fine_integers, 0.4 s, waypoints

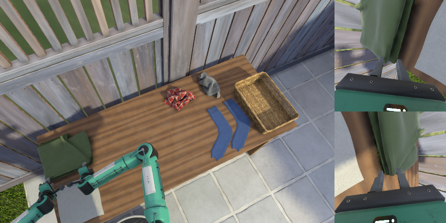R 607 9 872, 72 1 -69, 69 -1 72, 35. L 610 230 873, 73 1 -69, -69 0 -73, 34. Base. Camera 110 -295 2326, 39 -19 -90, -43 -90 1
60698,911,87212,17550,17391,7610,3498,60986,22977,87311,-17424,17334,-7455,3350,0,0,0

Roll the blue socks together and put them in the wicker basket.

56412,-2972,90935,18743,18575,6143,3798,56789,22608,90894,-18609,18515,-6050,3650,4,-13,0
